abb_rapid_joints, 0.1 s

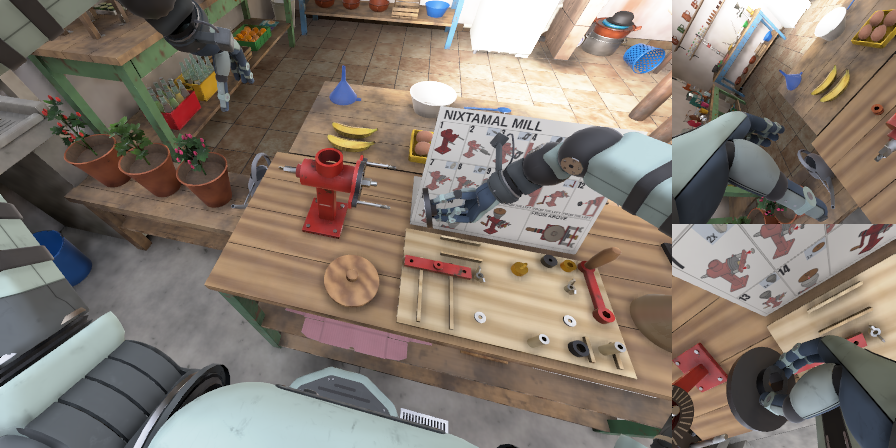R joints 115 39 58 85 46 -46 53, 526 -114 157, -12 94 -31, 4 -30 -95, 25, tips 13 22 104, 20 60 105, 6 59 105, -8 36 46. L joints 149 42 51 84 68 -19 -50, 557 306 346, 0 0 -100, -100 0 0, 81, tips 13 10 103, 18 -89 104, 3 -89 105, -11 -90 102. Torso joints 684. Base. Camera 126 16 607, 56 13 -82, 23 -97 0
T_ROB_R: MoveAbsJ [114.6,38.5,58.4,85.4,46.4,-45.7,53.4], vmax, fine, tool0;
T_ROB_R: g_MoveTo 25.4;
T_ROB_R: Set_thumb [13.0,21.5,104.0];
T_ROB_R: Set_index [19.9,60.5,105.2];
T_ROB_R: Set_middle [6.0,58.6,104.7];
T_ROB_R: Set_ring [-8.5,35.9,46.4];
T_ROB_L: MoveAbsJ [149.2,41.8,51.0,83.9,67.6,-18.8,-49.8], vmax, fine, tool0;
T_ROB_L: g_MoveTo 80.6;
T_ROB_L: Set_thumb [12.6,10.3,103.3];
T_ROB_L: Set_index [17.7,-89.0,104.3];
T_ROB_L: Set_middle [3.4,-89.5,105.3];
T_ROB_L: Set_ring [-10.6,-90.1,102.1];
Set_torso [684.2];
Set_base [0.0,0.0,0.0];

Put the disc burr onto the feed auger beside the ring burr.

T_ROB_R: MoveAbsJ [108.2,40.2,65.1,84.7,40.1,-44.8,60.0], vmax, fine, tool0;
T_ROB_R: g_MoveTo 10.6;
T_ROB_R: Set_thumb [16.9,50.5,92.0];
T_ROB_R: Set_index [18.0,43.0,100.3];
T_ROB_R: Set_middle [4.9,43.4,98.7];
T_ROB_R: Set_ring [-8.5,35.9,46.3];
T_ROB_L: MoveAbsJ [149.3,41.8,51.0,84.0,67.6,-18.7,-49.8], vmax, fine, tool0;
Set_base [0.0,0.1,0.0];
